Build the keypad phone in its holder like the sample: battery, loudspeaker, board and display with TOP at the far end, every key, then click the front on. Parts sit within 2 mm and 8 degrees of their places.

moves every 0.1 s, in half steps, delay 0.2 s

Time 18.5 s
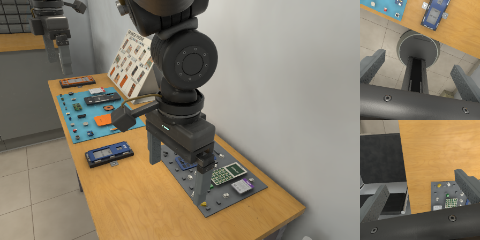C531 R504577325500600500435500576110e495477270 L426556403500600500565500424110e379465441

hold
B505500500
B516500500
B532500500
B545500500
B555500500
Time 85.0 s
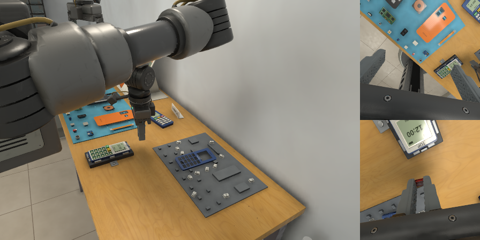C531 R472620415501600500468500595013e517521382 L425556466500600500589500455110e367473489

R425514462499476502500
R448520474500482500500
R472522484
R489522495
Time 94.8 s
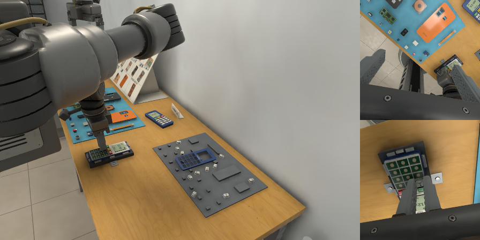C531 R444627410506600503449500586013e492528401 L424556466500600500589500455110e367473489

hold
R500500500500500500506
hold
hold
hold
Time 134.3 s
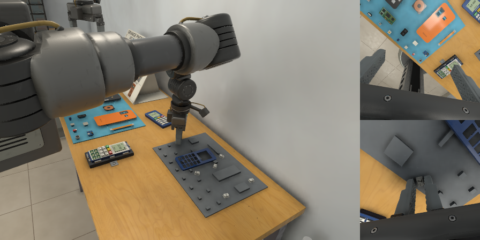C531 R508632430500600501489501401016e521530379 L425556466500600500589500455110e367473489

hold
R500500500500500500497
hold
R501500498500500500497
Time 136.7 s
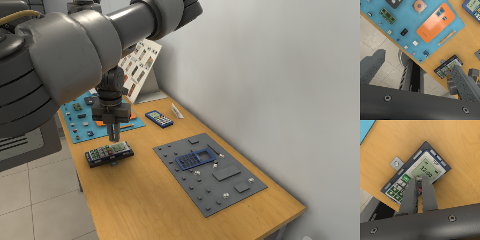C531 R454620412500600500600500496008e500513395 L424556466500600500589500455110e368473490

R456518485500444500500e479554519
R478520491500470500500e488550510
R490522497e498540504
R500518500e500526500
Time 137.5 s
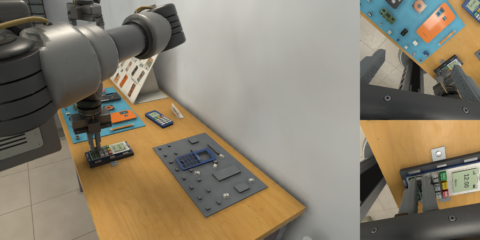C531 R439626407500600500586501551008e492528401 L424556466500600500589500455110e368473490

hold
hold
hold
R500500500500500500506
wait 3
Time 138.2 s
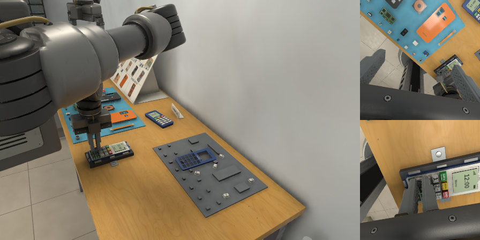C531 R439626407499600500586501551008e492529401 L424556466500600500589500455110e368473490

R500498500
R500488500
R503476499500498500504
R518474496500494500500
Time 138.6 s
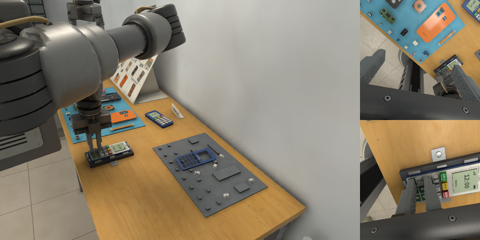C531 R439626407499600500586501551014e492529401 L424556466500600500589500455110e368473490

R539480490500486500500
R564488485500476500500
R586492481500470500500
R611492476500466500500
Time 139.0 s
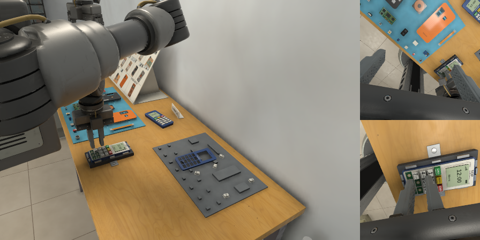C531 R442622407499600500584501554018e496525399 L424556466500600500589500455110e368473490

R631492472500464500500
R642492469500464500500
R642496469500466500497
R642498469501466498500
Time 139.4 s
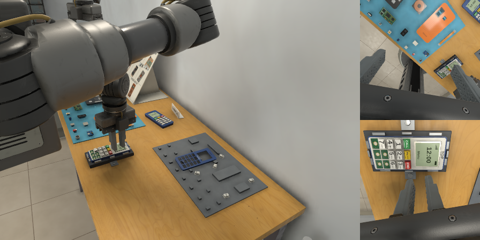C531 R462620402499600500570501572018e513521386 L424556466500600500589500455110e368473490

R639502470499466497500
R641506470498464499500e557490397
R638510471500464500500e544492404
R624512473500464500500
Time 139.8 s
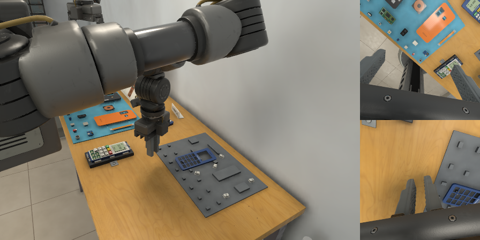C531 R491620396500600500551500586015e531519364 L425556466500600500589500455110e368473490

R601516477501466498500
R578526484501470498500
R555534490501478498500
R530528493500488500500
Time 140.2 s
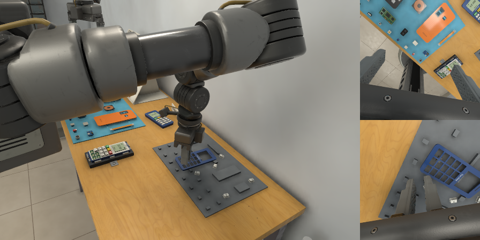C531 R515622391500600499529501596015e539518347 L425556466500600500589500455110e367473489

hold
hold
hold
hold
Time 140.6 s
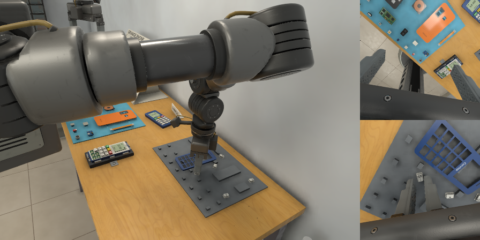C531 R523627389500600500519500598015e540522343 L425556466500600500589500455110e367473490

hold
R500514500
R500528500
R500528500
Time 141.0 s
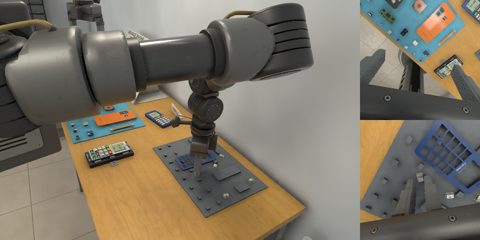C531 R523627389500600500520500598015e540522343 L424556466500600500589500455110e367473489

R500516500
hold
R498500499500500500497
hold
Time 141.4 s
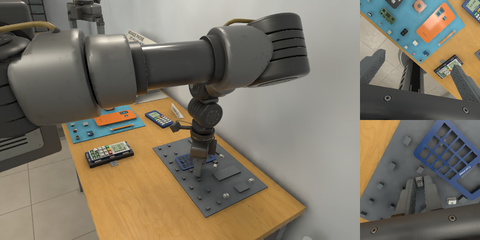C531 R523632390500600500519500598015e540525344 L425556466500600500589500455110e367473489

hold
R500500500500500500497
hold
R500500500500500500497
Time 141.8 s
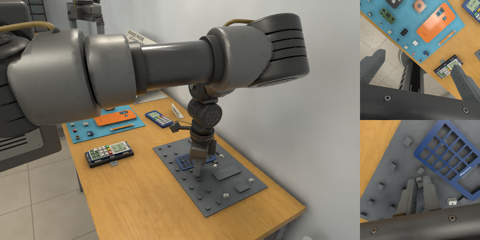C531 R522632390500600500519500598012e540525344 L424556466500600500589500455110e367473489

hold
hold
R500498500
R500484500
R497468501
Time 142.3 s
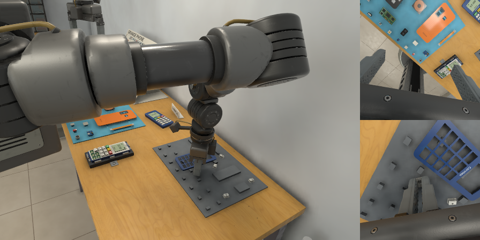C531 R523632390500600500519500598008e540525344 L424556466500600500589500455110e367473489

R483452503500506500500
R462448505500514500500
R436458510500524500500
R417474514498530499500
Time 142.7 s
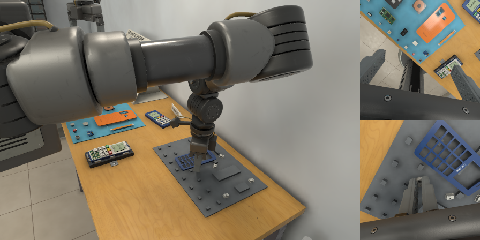C531 R522626390500600500521500598008e540521344 L425556466500600500589500455110e367473489

R393486520498534499500e474492570
R374490523500534500500e462496588
R362492524500536500500e451500601
R360494523500536500500e438506608
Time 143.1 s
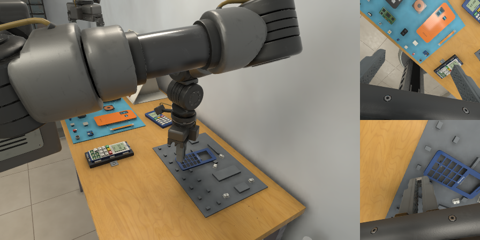C531 R506620392501600499539500592008e537518352 L424556466500600500589500455110e367473490

R360498523499536502500e429508610
R363502522499534502500
R362506524500536500500
R365510523500536500500
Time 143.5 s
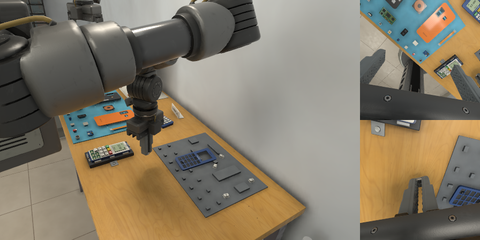C531 R479619397501600500559500580008e525519373 L424556466500600500589500455110e368473489

R379508522502536501500
R400506516502534501500
R425510511502528501500
R447518507499522502500
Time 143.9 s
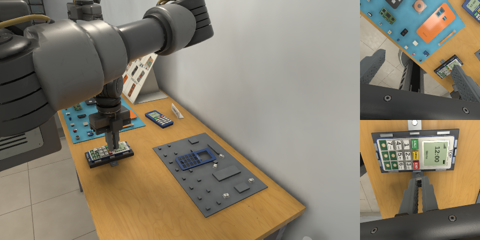C531 R453621402500600499577500564008e505522393 L424556466500600500589500455110e368473490

R473522504
R492522503
R500518500
R503512499
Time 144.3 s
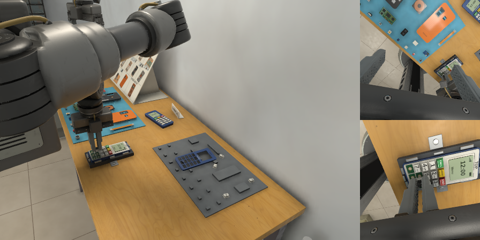C531 R441624403500600499586501551008e495527399 L424556466500600500589500455110e368473490

R500506500
hold
hold
hold
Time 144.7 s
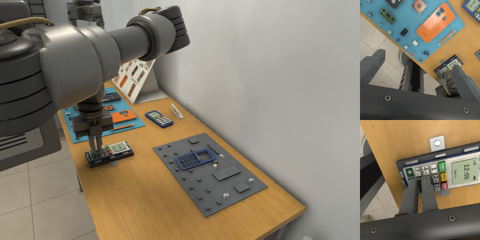C531 R441626403499600499586501551008e495529399 L424556466500600500589500455110e368473490

hold
R500502500500500500506
hold
hold
hold
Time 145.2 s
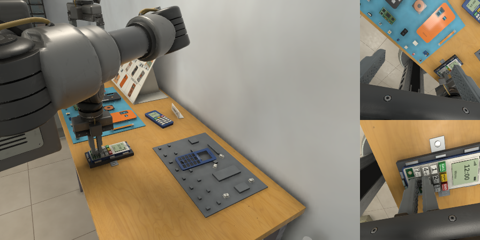C531 R441627404499600499586501551014e495529400 L424556466500600500589500455110e368473490

R500496500
R500486500
R503476499500502500505
R518474496e512470490
R538480492500504500500
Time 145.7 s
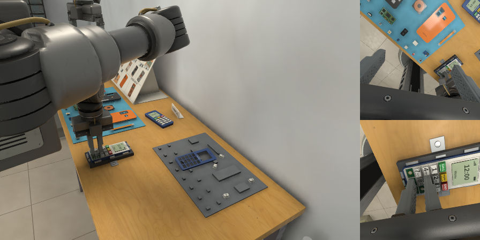C531 R441626404499600499586501551014e495529399 L424556466500600500589500455110e368473490

R564488490500504500500
R585496487500506500500
R610496482500508500500
R630496478500508500500
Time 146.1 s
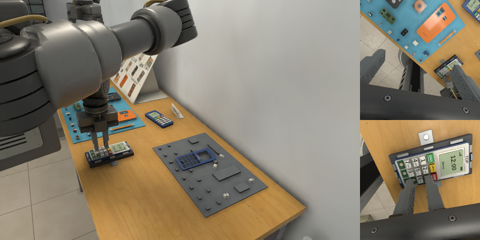C531 R447622403500600500587501549019e501524396 L424556466500600500589500455110e368473490

R638494476500508500500
R638494476500508500500
R640494477501508498500e579482390
R636494479501508498500e566482392
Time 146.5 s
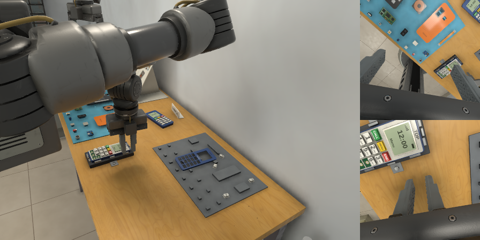C531 R471621399499600500589501545019e520522379 L424556466500600500589500455110e367473490

R636496479500508500500e553486397
R637500478500508500500
R640502477500506500500
R640504477499506497500
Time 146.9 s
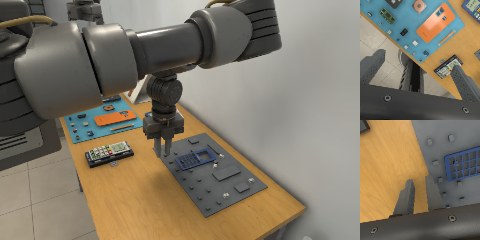C531 R498620395499600500592501540019e535519357 L424556466500600500589500455110e368473490

R637504478499508497500
R637506478501508498500
R637506478500508500500
R634508478500508500500e506502474
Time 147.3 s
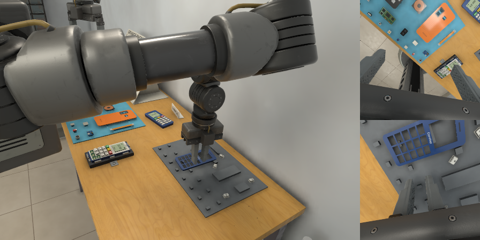C531 R526620390500600500594501535019e541519340 L425556466500600500589500455110e367473489

R619508482501508498500
R602512485501506498500e503522499
R573526488499506497500e504538502
R554534491e503540504
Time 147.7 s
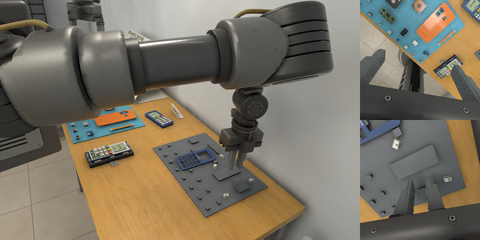C531 R553622386499600500595501530019e542520334 L425556466500600500589500455110e367473490

R527528496e502524505
hold
hold
R498500499500500500500
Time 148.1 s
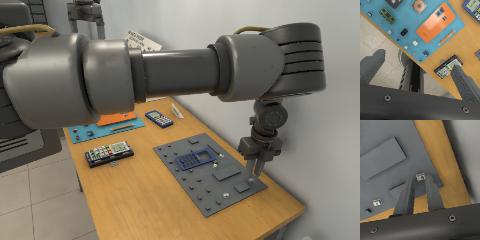C531 R564627384500600500596500527019e543527335 L424556466500600500589500455110e367473489

hold
hold
R500508500500496500500
R500514500500494500500
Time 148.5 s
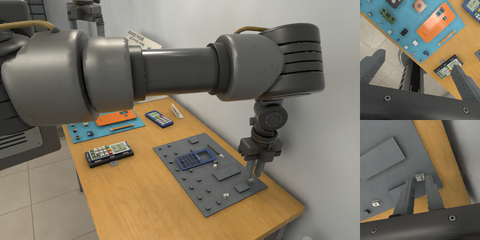C531 R564627384500600500596500527019e543527335 L424556466500600500589500455110e368473490

R498520499500494500500
R498518499
R500514500
R500508500
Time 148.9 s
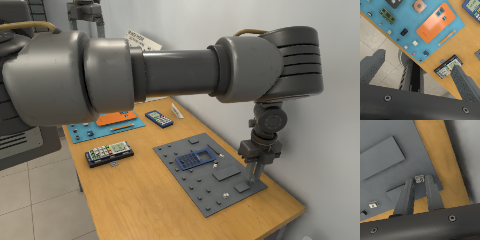C531 R564630384500600500595500530019e543528336 L424556466500600500589500455110e368473490

R500504500
hold
hold
hold
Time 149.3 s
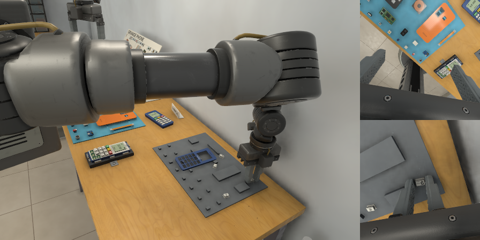C531 R564632384500600500595500531019e543530336 L424556466500600500589500455110e368473490

R500500500500500500497
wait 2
R500500500500500500497
hold
R500500500500500500497
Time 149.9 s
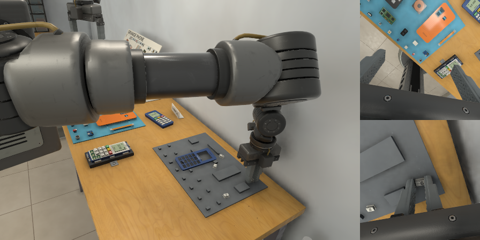C531 R564632384500600500595500531016e543530336 L424556466500600500589500455110e368473490

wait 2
R500492500
R500476500
R490460502500496500500
R473448504500486500500
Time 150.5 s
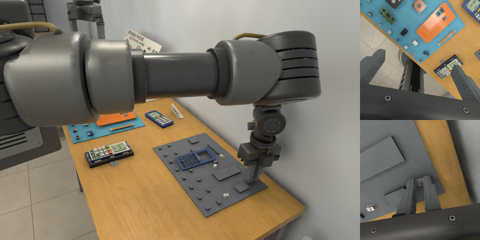C531 R564631384500600500595500531013e543529336 L424556466500600500589500455110e368473490

R450452506500472500500
R428466508500458500500
R404482512500450500500
R382490516500448500500
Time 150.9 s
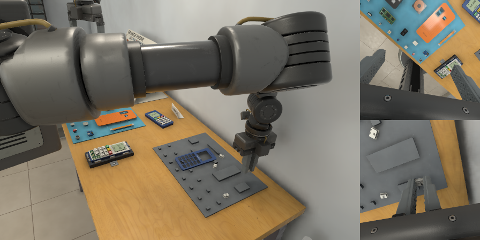C531 R558622385500600500591500542013e543523334 L424556466500600500589500455110e368473490

R369492519499448502500
R365494519499448502500
R363494518499448502500e484486554
R363494518500448500500e477484567
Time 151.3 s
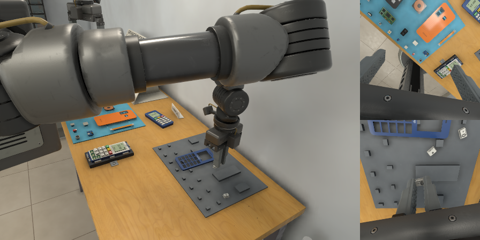C531 R538620387501600500573500568013e542519335 L425556466500600500589500455110e368473490

R366496517500448500500
R365498519499448502500
R363500518499448502500
R363502518499448502500
